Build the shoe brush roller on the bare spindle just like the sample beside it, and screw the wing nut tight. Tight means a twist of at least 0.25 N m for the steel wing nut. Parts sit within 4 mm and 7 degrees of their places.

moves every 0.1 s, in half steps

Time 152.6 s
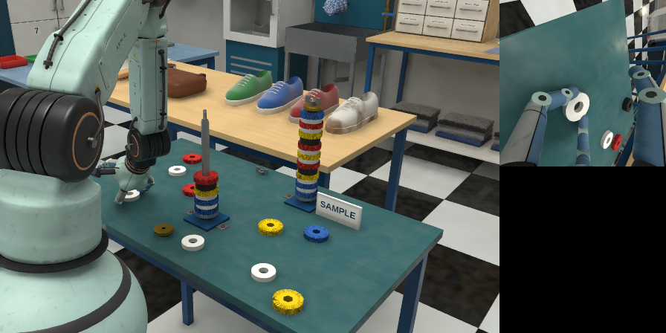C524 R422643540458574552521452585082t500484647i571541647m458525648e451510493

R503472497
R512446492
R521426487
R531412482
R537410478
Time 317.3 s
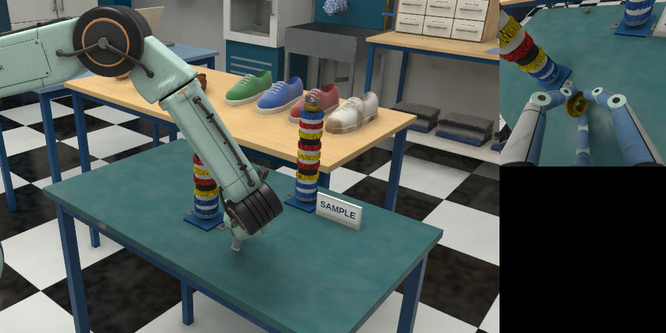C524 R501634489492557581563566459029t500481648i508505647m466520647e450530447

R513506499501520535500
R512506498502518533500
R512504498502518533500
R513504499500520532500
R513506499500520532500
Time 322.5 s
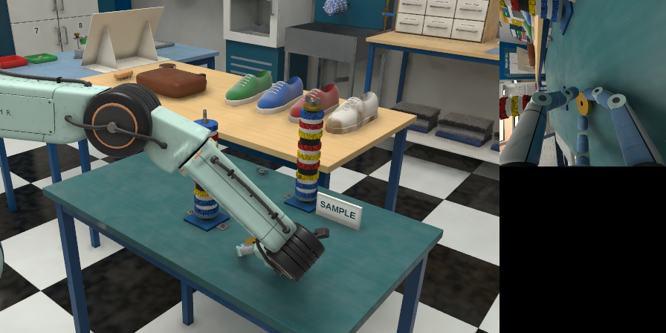C524 R514641480487547587474583451036t500485647i508505647m455526647e453559438

R518490466
R517476470
R515464474
R510468480
R507482488
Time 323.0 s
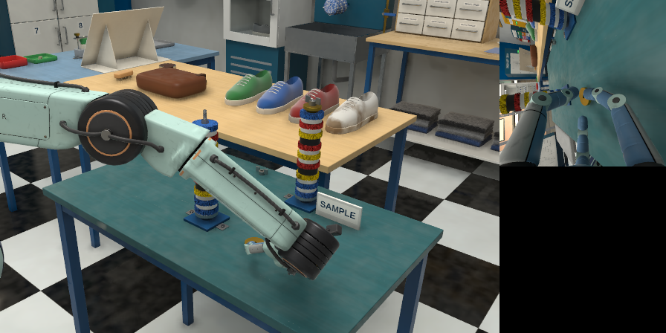C524 R518635473487547587474583451036t500485647i508505647m455526647e453560433

R504490495
hold
R500498500
hold
hold
R500498500496498498500t500480500i522513500m515491500
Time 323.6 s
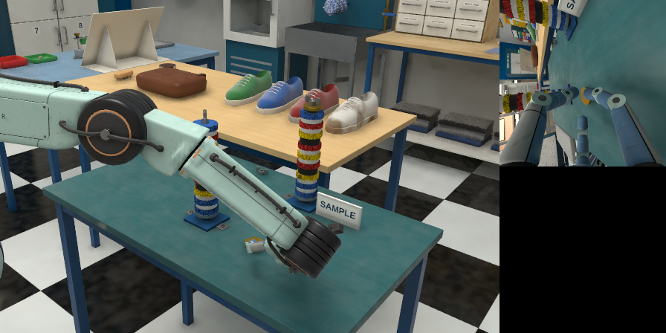C524 R518634473487547587474583451036t500485647i508505647m455526647e453560433

R497496501493494495500t500477500i526515500m511494500
R495494502486488492500t500481500
R494492504479482487500
R493492506476480484500t500497500
R493490506475478483500
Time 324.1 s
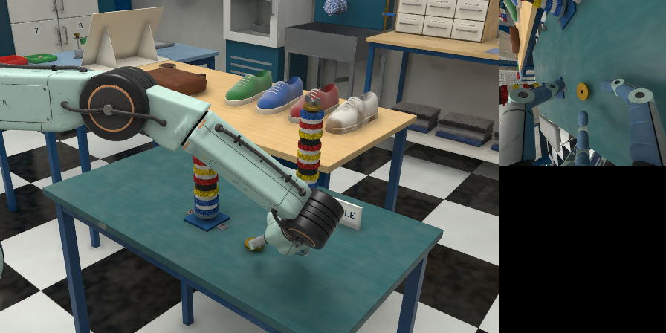C524 R517633473482560578489577438063t500461647i534520647m465521647e453552437

R491490505472478484500
R492490503472478484500
R491490505473478482500
R491490505473478482500
R491488507473478482500
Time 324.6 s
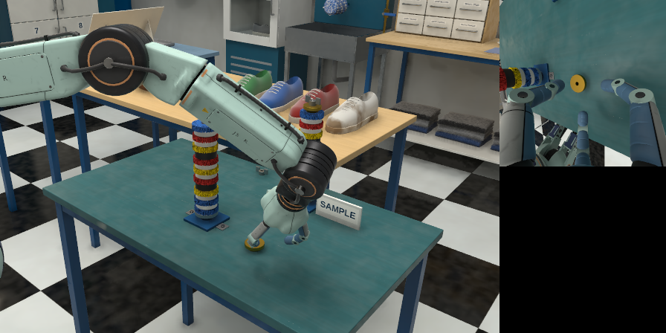C524 R514631474480582554517557420064t500460647i534520647m465521647e452537445

R492490508472480484500
R491490505472480484500
R491492505474480485500
R491490507475478483500
R491492507473478482500
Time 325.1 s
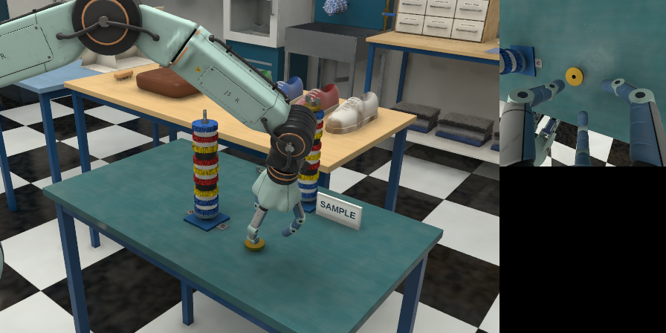C524 R512629475486595529540532414064t500460647i534520647m465521647e447524455

R491490507473478482500
R491492507474476485500
R491494507477474486500
R491494507482472486500
R492496508484468487500
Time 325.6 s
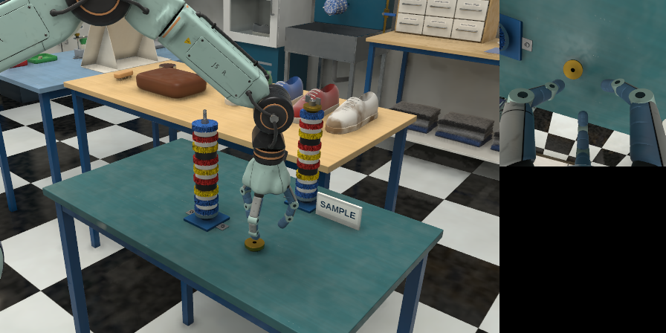C524 R510627476496600507563508423064t500460647i534520647m465521647e442514463

R493498506487466490500
R495500507492464494500
R496500505494464498500
R497502503496464498500
R496502505498462499500
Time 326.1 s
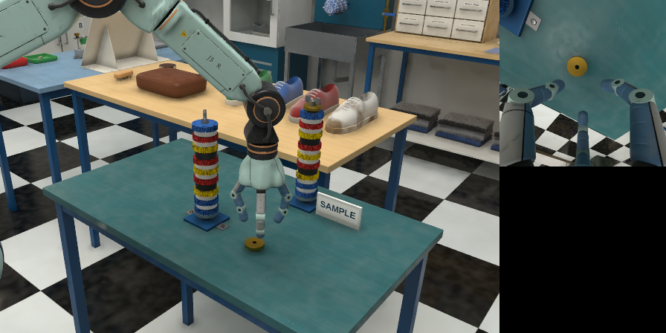C524 R509627477500600500586500449064t500460647i534520647m465521647e440512467

R498502506500462500500
R498502506500462500500
R498502504500462500500
R497502503500462500500
R496502505500464500500
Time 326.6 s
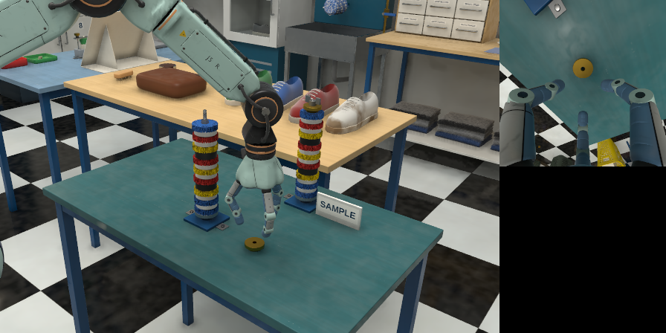C524 R508628478500600500598500482064t500460647i534520647m465521647e439512467

R498502506500464500500
R498502504500462500500
R498502504500462500500
R498502506500464500500
R498502506500464500500
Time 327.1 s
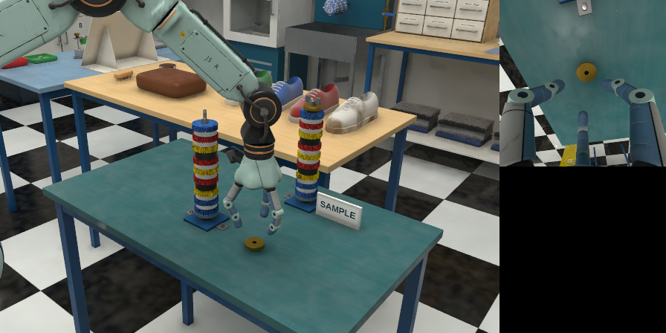C524 R507628480500600500599500517064t500460647i534520647m465521647e439512468

R498504506500462500500
R498504506500462500500
R497504503500464500500
R497502503500464500500
R498504506500462500500
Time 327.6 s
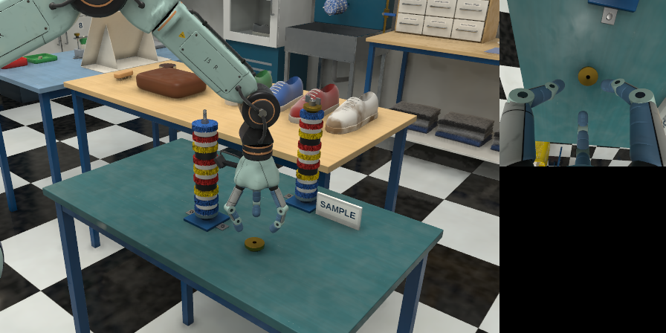C524 R507629480500600501588500547064t500460647i534520647m465521647e439512468

R498504506500462500500
R498506504500464500500
R497506503500464500500
R497506503498462499500
R498506504498462499500
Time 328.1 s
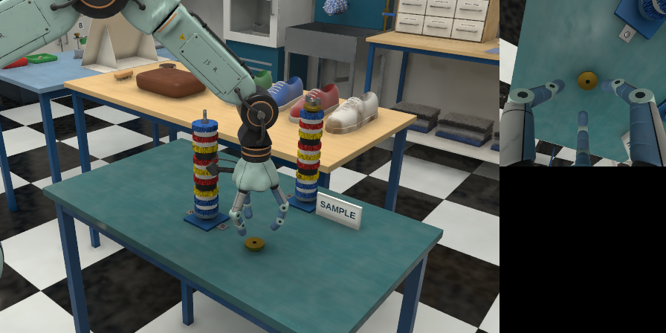C524 R506631482500600500563500578064t500460647i534520647m465521647e439512469

R498506504500462500500
R499506502500464500500
R499508502500464500500
R498508504500462500500
R498506504500462500500
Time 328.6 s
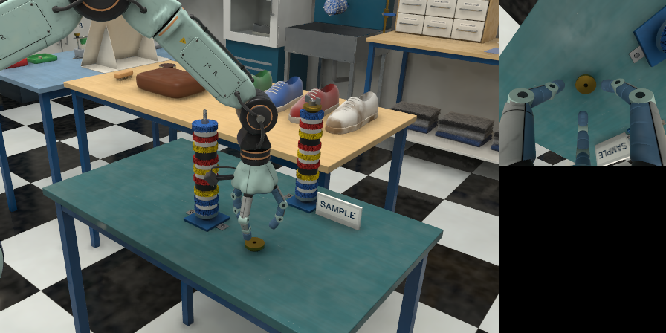C524 R505632482500600501536500593064t500460647i534520647m465521647e440513470

R498506504500464500500
R498506504500464500500
R498506504500462500500
R498506504500462500500
R498508504498464499500
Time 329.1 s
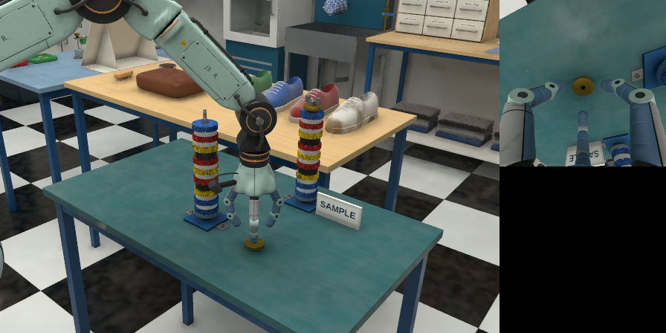C524 R505634484500600501497499600064t500460647i534520647m465521647e440514470

R497508503498464499500
R497508503500464500500
R498506504500464500500
R499506502500470500500
R499504502500482500500
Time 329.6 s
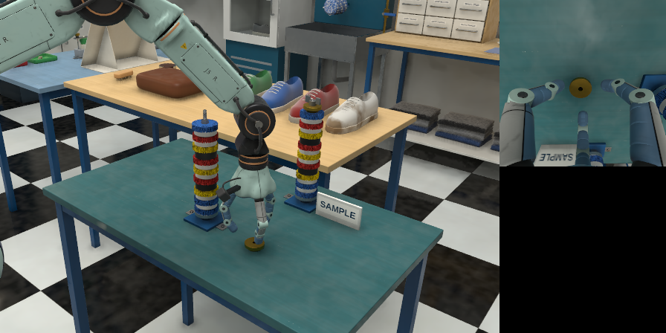C524 R505636484500600500467500594064t500460647i534520647m465521647e440515471

hold
hold
hold
R500500500500496500500
R500500500500492500500
R500500500500492500500
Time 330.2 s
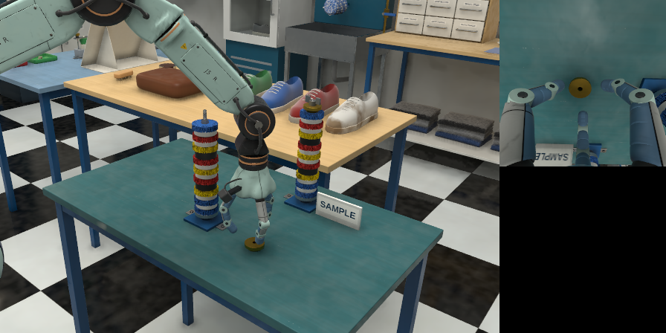C524 R505636484500600500463500593064t500460647i534520647m465521647e440515471

hold
R500502500500498500500
hold
hold
hold
R504506500
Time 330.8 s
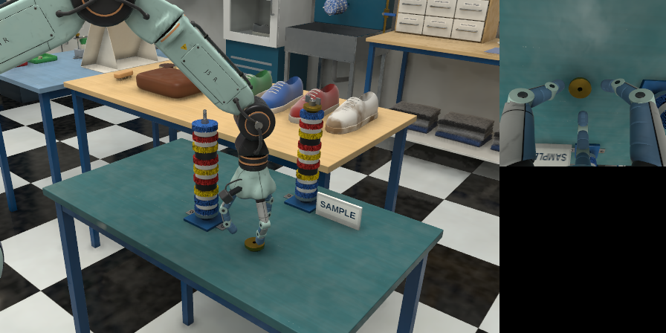C524 R505636484500600500461500592064t500460647i534520647m465521647e441516471

R507514499
R507526499
R507532499
R504530500
R503522499
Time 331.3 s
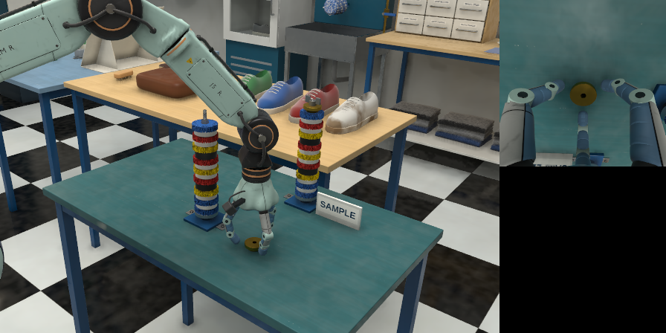C524 R506643484499600500461499592064t500460647i534520647m465521647e443521471

R500512500
hold
hold
Rt500512500i489494500m510494500
hold
Rt500513500i489494500m511493500
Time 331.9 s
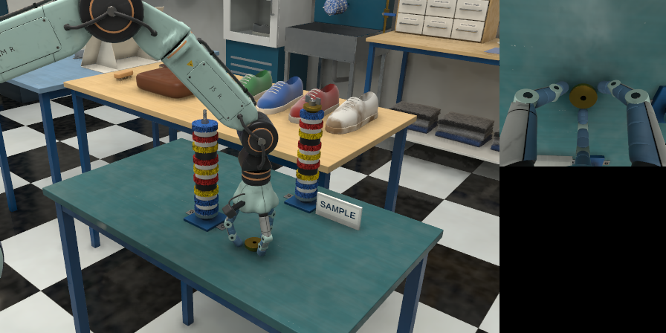C524 R506644484500600500461500592052t500467647i529517647m470518647e444522471

Rt500506500i495497500m505497500
Rt500502500i500500499m505497500
Rt500504498i494496497m505497498
Rt500509496i488493495m511494495
Rt500511496i486492495m512493495
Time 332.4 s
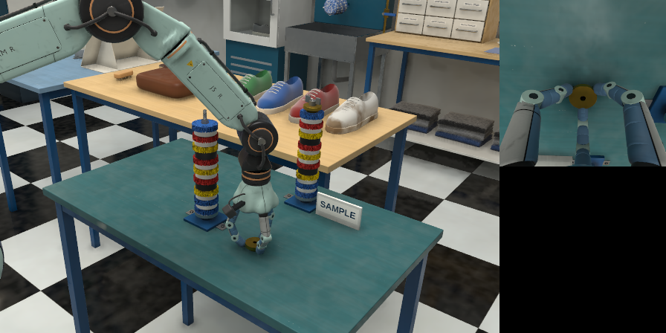C524 R506644484500600500461500592038t500474647i524514646m477514647e444522471

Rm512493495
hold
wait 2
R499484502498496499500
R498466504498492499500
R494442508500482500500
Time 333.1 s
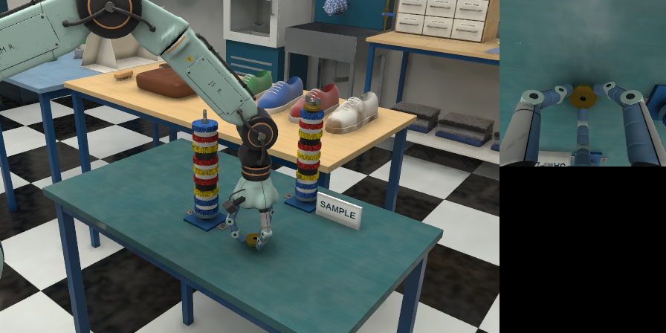C524 R506641484500600500459500591037t500475647i523513647m477514647e442520472

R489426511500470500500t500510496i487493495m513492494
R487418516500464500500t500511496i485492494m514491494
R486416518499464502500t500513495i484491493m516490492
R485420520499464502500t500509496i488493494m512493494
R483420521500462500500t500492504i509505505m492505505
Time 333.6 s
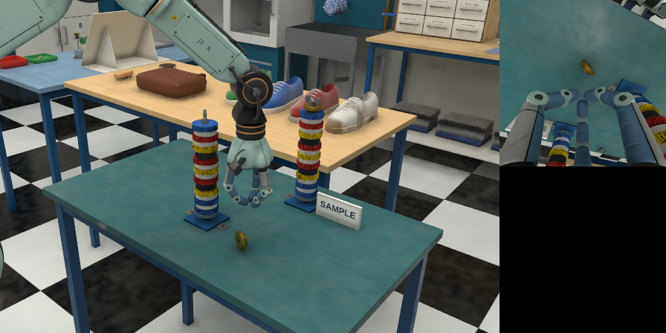C524 R503622488500600500435500576008t500486642i509506641m490505640e434505472

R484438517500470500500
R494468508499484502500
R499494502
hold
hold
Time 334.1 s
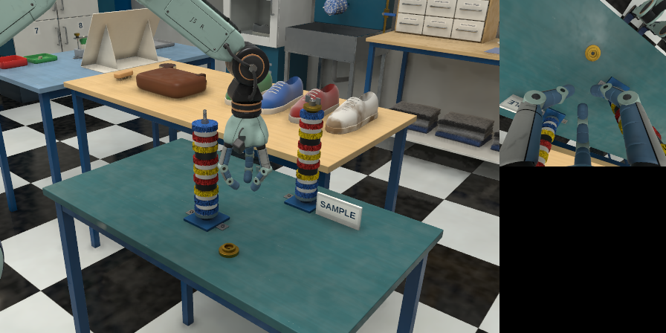C524 R501611491500600500423500563029t500477647i519511646m481511646e430500472

Rt500499500i502501500m498501500
Rt500488504i510506504m489506504
Rt500472505i525514505m475515505
Rt500456503i541524502m460523502
Rt500456497i540523497m461523497
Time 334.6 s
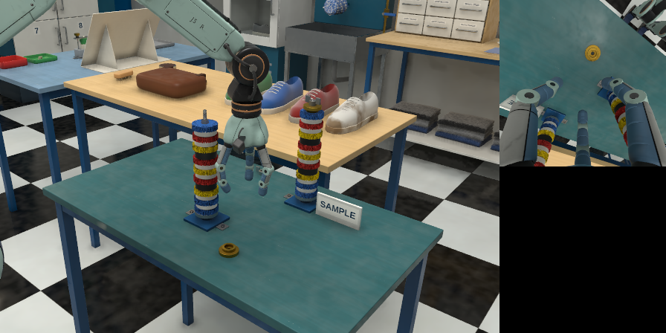C524 R501611491500600500423500563086t500448652i544525652m456525652e430500472

Rt500471494i527516494m473516494
Rt500486495
Rm495503498
hold
Rt500499500
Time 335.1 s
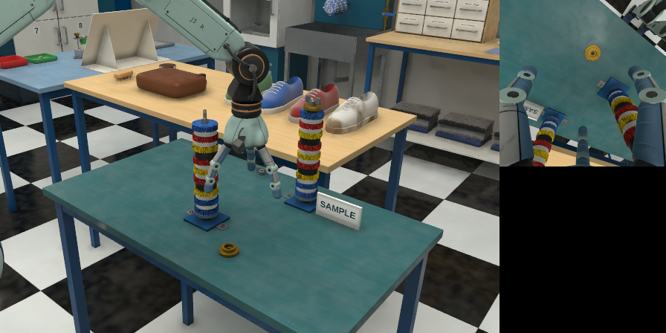C524 R501611491500600500423500563142t500418647i570541647m430541646e430500472

hold
R498502499t500509500i492495500m508496500
R495510496500504500500t500513500i489493500m511494500
R492518492500512500500t500511500i490494500m510494500
R491526490500522500500t500508500i490494500m509494500
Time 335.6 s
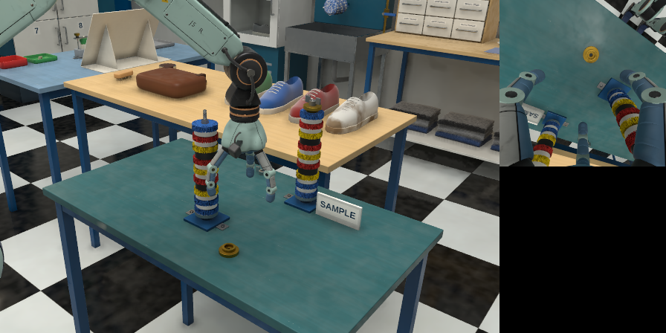C524 R500613490500600500425500566124t500430647i560535647m440535647e431501472

R490530487500530500500t500506500i490494500m510494500
R488532487500534500500t500505500i490494500m510494500
R488534487500534500500t500506500i490494500m510495500
R489536485501536498500t500507500i490494500m510494500
R488538482501536498500t500508500i490494500m510494500
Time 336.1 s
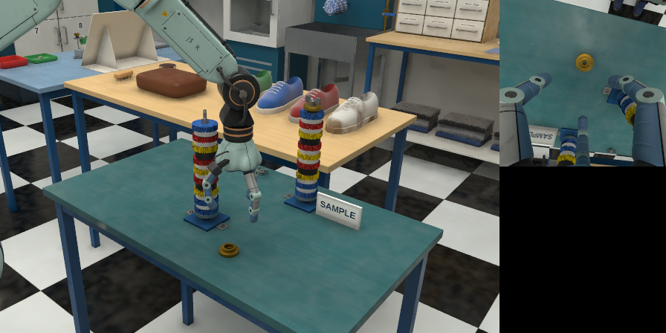C524 R497622486500600500449500586094t500440647i545526647m454527647e432503472

R487536484500536500500t500509499i490494495m510494496
R487536484500536500500t500509500i490494491m510494492
R491532485500536500500t500509500i490494488m511494487
R490530487500536500500t500511496i496498494m504498494
R492530488500534500500t500512492i497499496m503498495
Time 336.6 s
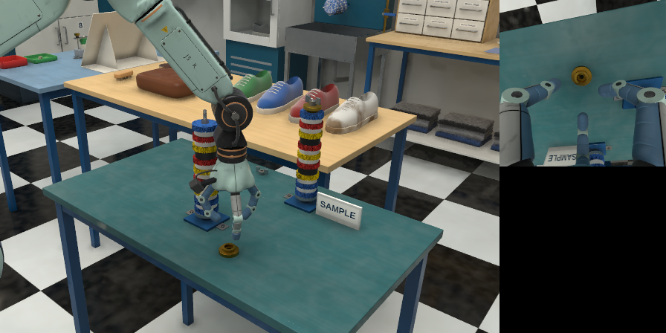C524 R494632482500600500485500599058t500457644i530517636m470517636e435506471

R492528488500530500500t500512489i499500498
R493522491500524500500t500509494i496498497m504497497
R494518493500516500500t500499502i499500499m501500499
R498514495500508500500t500500499
R498510495500506500500t500503497i498499499m502499499
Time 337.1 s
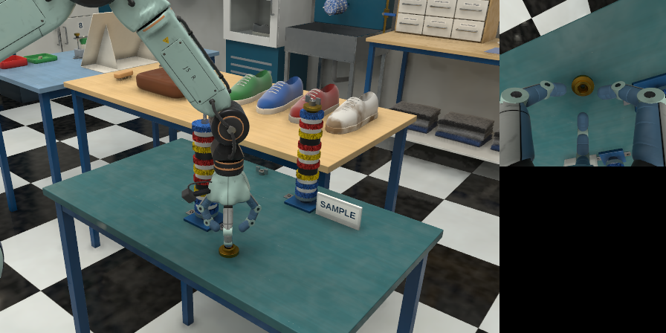C524 R492638480500600500501500600049t500466637i527516633m473516633e437508470

R499504497t500508496i491494496m509495496
Rt500500499i501500500m499500500
R500500500t500498498
hold
hold
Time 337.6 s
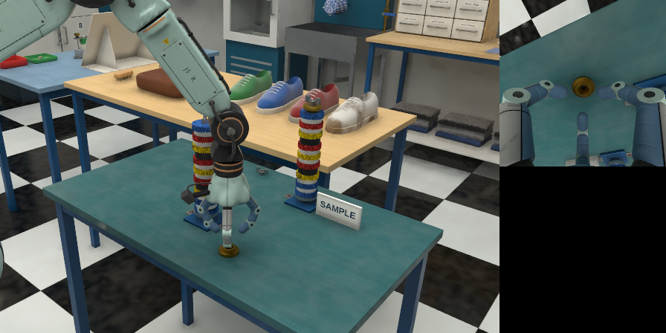C524 R492638480500600500502500600048t500468633i527516633m473516633e437508470

hold
R499514502
R499528502
R502534501
R502532501
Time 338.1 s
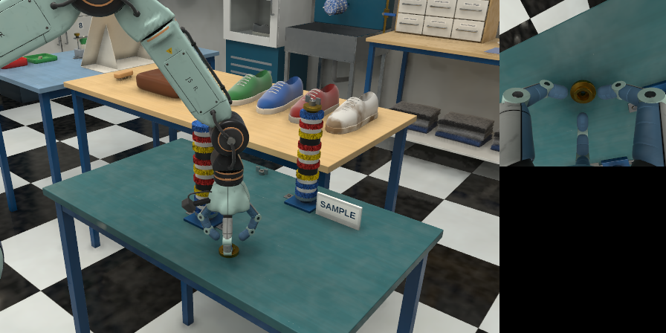C524 R492644480500600499502501600048t500468633i528516633m472516633e439512471

R499526502
R497518501
R500510500
R500506500
hold
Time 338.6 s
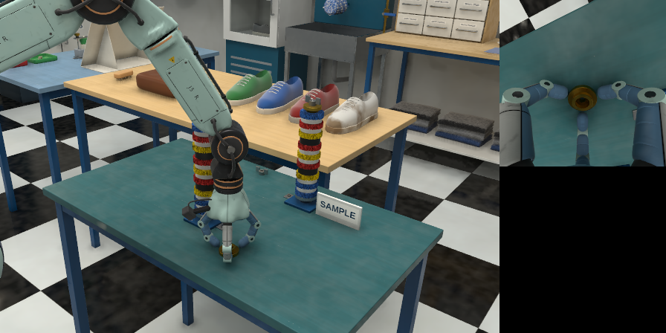C524 R492647480500600500502501600048t500468633i528516633m472516633e440515471

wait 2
R501502498
R501504498
R500506500
hold
R500502500
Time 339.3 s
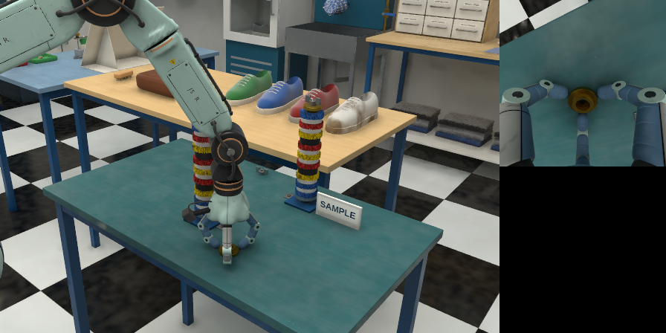C524 R492648480500600499502501600048t500468633i528516633m472516633e441516471

R500502500
hold
R500502500
hold
R500502500
hold
Ri501501501
hold
Rt500512500i490494500m510494500
hold
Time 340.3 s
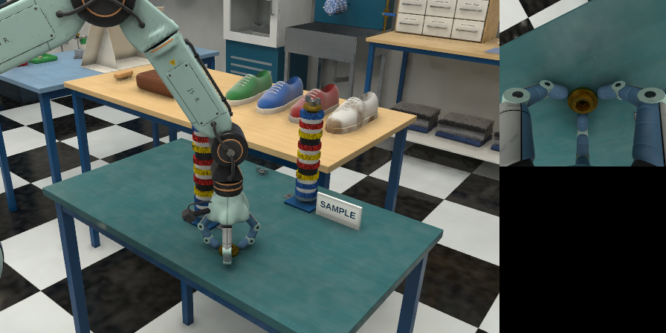C524 R492649480500600500502500600044t500470633i526515633m474515633e441516471

Rt500508500i489494500m510494500
R500504500t500502498i499499498m502499498
Rt500504496i496498496m505497495
R500504500500500500500t500506495i493497494m508496494
hold
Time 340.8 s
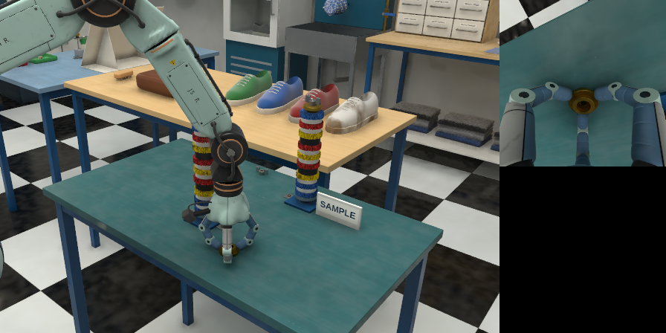C524 R492649480500600500502500600037t500474633i523513632m477514632e441516471

Rm507496496
Ri494497497
R500502500
hold
R500502500
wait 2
R500498500
R500496500
R502492501
R500488500
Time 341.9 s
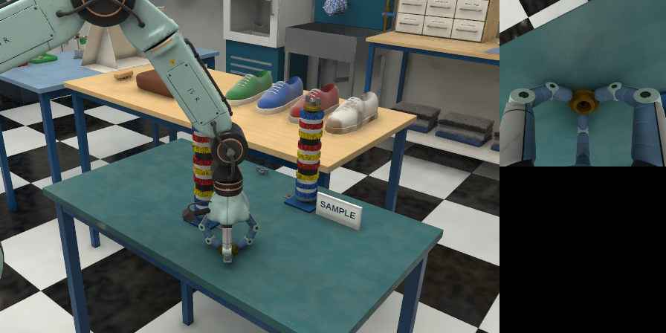C524 R492648480500600500502500600037t500475632i523514632m477514632e440516471

R500484500
R500484500
R500486500
R500490500
R500494500
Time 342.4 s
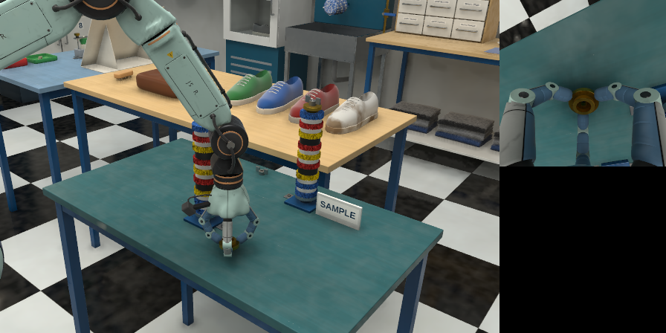C524 R492645480500600500502500600037t500475632i523514632m477514632e439513471

hold
R500498500
hold
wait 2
R489500506504500500500
R478500517511502500500
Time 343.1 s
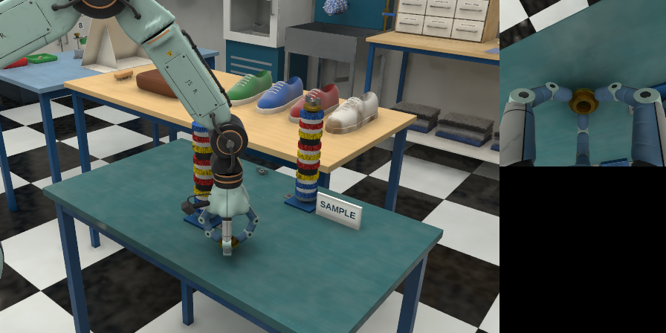C524 R491644480500600501502499600037t500475632i523514632m477514632e439512471

R465500527516504498500
R455500536520504499500
R454500539522502500500
R458502539520502499500
R471504538513502499500t500505498i493497497m506495497
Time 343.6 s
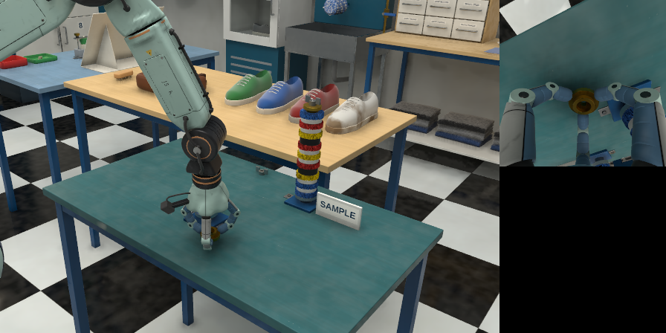C524 R481645490501598518505482598037t500475632i523514632m477514632e436508472

R487506536508502501500
R497508529504500502500
R499506517
R501504507
R501502503
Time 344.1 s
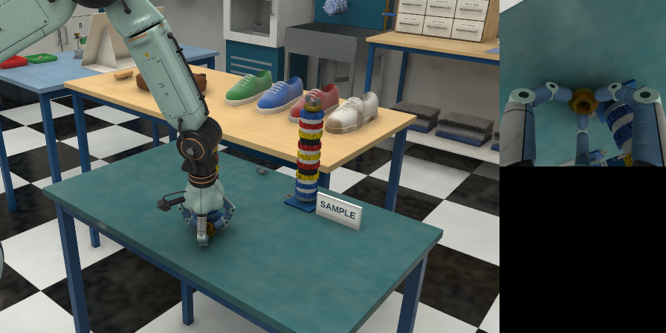C524 R479646497501598521505479598037t500474633i523514632m476513632e436509475

hold
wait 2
R500502500
R500504500
R500504500
R498504499
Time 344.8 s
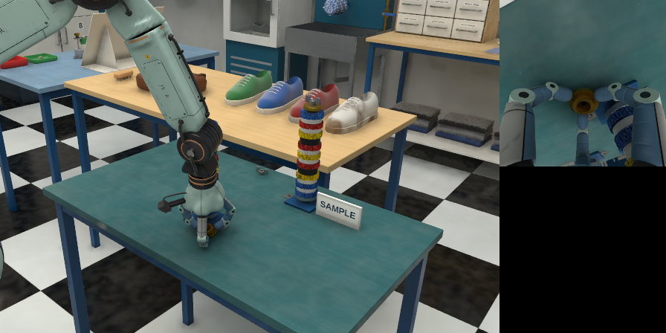C524 R479647497501598521505479598037t500474633i523514632m476513632e436510475

R498504499
R500500500
hold
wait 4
Rt500504499i495497498m507496497
Rt500502499i498499499m503498499
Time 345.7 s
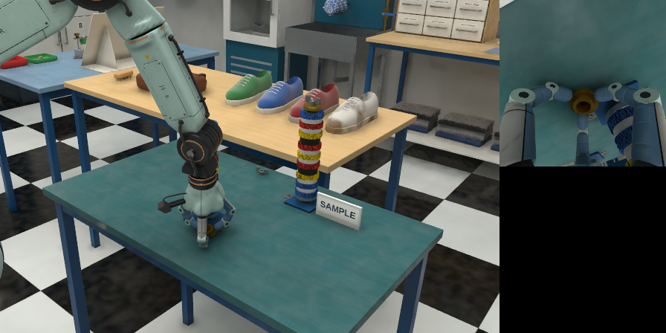C524 R479647497501598521505479598037t500475632i523514632m476514632e436510475

Rt500499500i501500500m499500500
Rt500497500i502502500m498501500
Rt500495501i504502501m496502501
Rt500496500i503502501
Rt500496500i502501500m498501500
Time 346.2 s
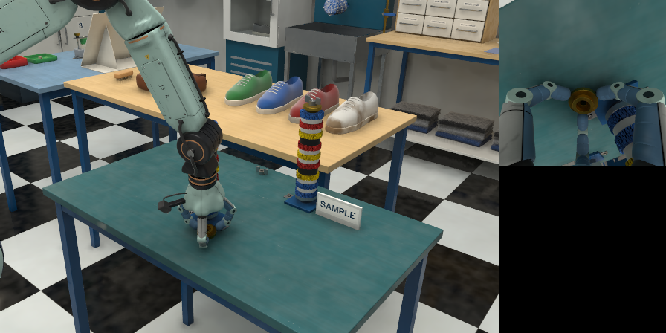C524 R479647497501598521505479598045t500471632i526516633m473515633e436510475

hold
hold
Rt500498501
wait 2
R499488497t500498501
R498476495
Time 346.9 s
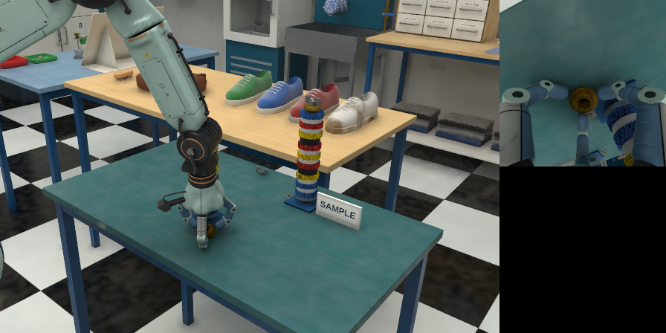C524 R479646496501598521505479598048t500468633i527516632m472516633e436509475

R497466492506504502500t500499501
R497466490511508505500
R496474490516514509500
R493482491521520513500i501500501
R492486492525522513500
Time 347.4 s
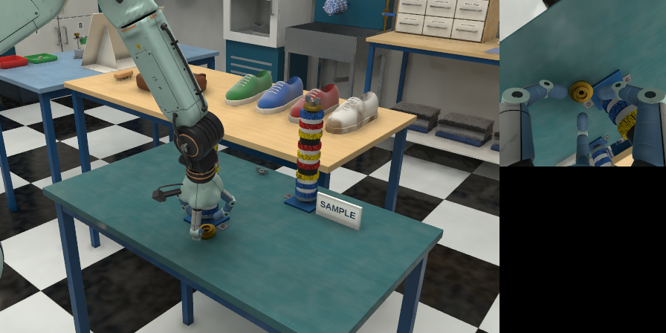C524 R477638495498594534519467592049t500467633i528516633m472516633e434504469

R492488492527522513500
R490490494528522516500
R488490493528522516500
R490490492529522514500
R490490492529524514500
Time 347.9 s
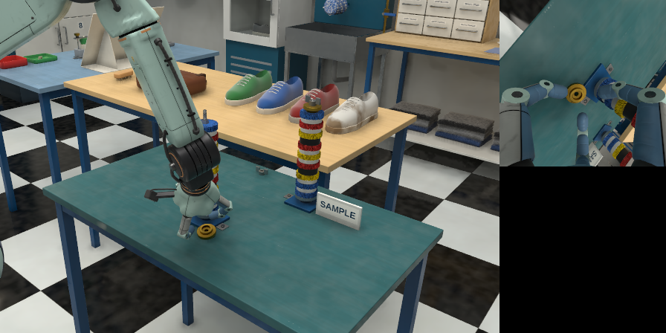C524 R475635493496581558543449575049t500467633i528516633m472516633e437506460

R490490494526524515500
R490490494526522515500
R490490494527522513500
R490492494527522513500
R489492495527520513500
